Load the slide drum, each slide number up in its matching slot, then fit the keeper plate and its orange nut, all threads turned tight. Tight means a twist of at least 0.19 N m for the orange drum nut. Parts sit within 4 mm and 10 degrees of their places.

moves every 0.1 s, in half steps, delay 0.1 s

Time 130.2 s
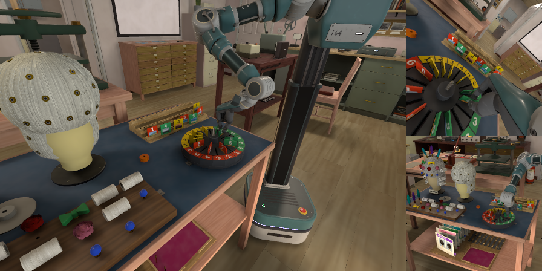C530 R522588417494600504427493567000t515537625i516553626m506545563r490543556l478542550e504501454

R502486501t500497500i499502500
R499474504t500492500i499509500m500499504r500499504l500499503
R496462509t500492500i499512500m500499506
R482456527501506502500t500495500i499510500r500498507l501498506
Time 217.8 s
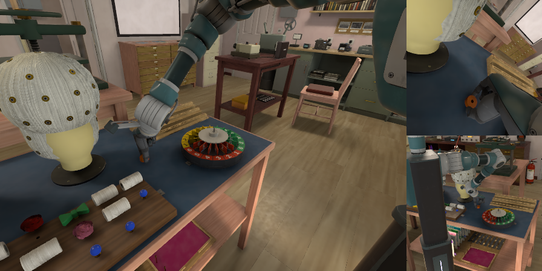C530 R453599383500600500448500586015t515525625i515565626m506544574r490540566l479539559e511490396

Rt502517495i503484494m500500497r500500497l501500497
R501500498t502518495
Ri502485495m500500497r500500497l501501497
Ri502484495m500500497r500500497l501500497
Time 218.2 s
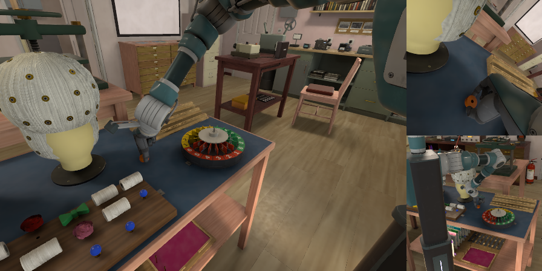C530 R453599383500600500448500586013t515526624i516564625m506544571r491540563l479539557e510490396

Rm500500497
R504490499m500500497r499500497l500500498
R504478499
R513460501500492500500m500500497r500501497l500500498
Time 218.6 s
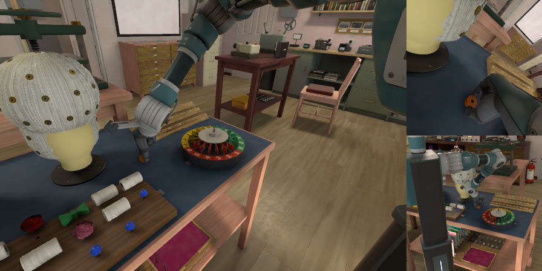C530 R453598383500600500448500586013t515526624i516564625m506544568r490540560l479540554e512489396

R529442507500480500500
R554434517500464500500m500500497r500501498l500501498
R576438521501448502500
R583450524501442502500
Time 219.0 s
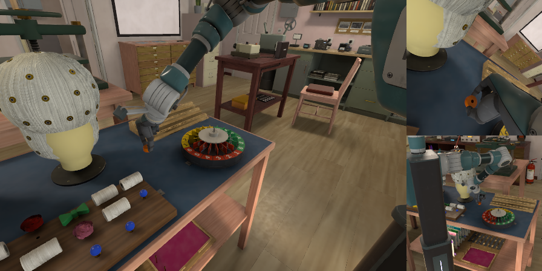C530 R461586386500600500433500574013t515526624i516564625m507544565r490541557l479540552e534482403

R576462521500446500500m500501498r500501499l500501499
R571472517500450500500
R575476518500446500500e620478485
R585476523500442500500r499501499e608464478
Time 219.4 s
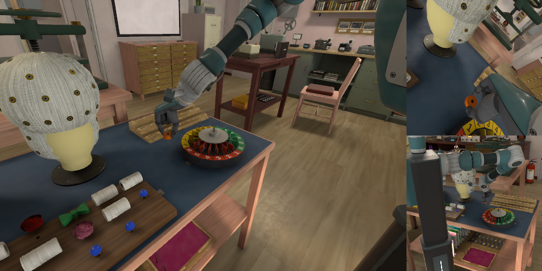C530 R477579391500600500409500542013t515526624i516564625m507545562r490542556l478541551e561476403

R587476525500440500500e579442477
R585480523500440500500e528424482
R578482523501442502500e487410489
R578486523500442500500e455412493
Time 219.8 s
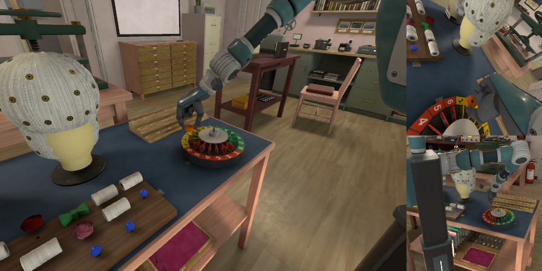C530 R497574397500600500400500494013t515526624i516564625m507545562r490543556l478541551e571461399

R573490520500446500500e441430497
R568498513498452499500e442458501
R546502511498466501500e453482504
R526510505500480500500
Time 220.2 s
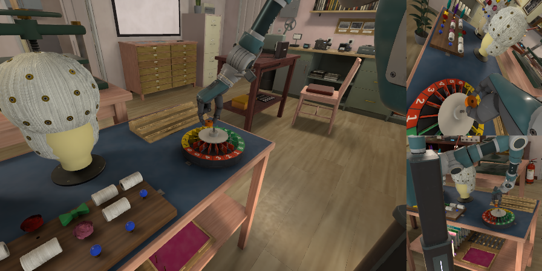C530 R510572401500600501407500463013t515526624i516564625m507545562r490543556l478541551e561450398

R512510499499492498500
hold
hold
R499500498500500500500
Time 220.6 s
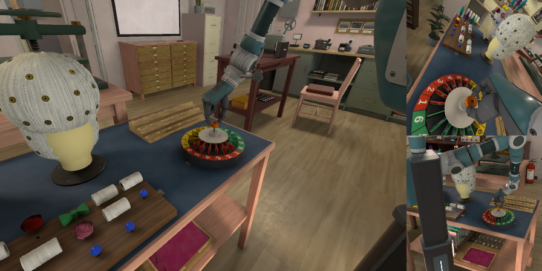C530 R512574401500600500409500458013t515526624i516564625m507545562r490543556l478541551e559450399

hold
R499500498
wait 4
R499500496
R497500497
hold
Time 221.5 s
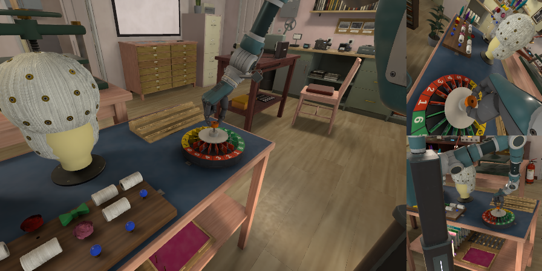C530 R512574401500600500409500458013t515526624i516564625m507545562r490543556l478541551e559451399

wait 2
R501502498
R502504499502500499500
R502506499
R502506499
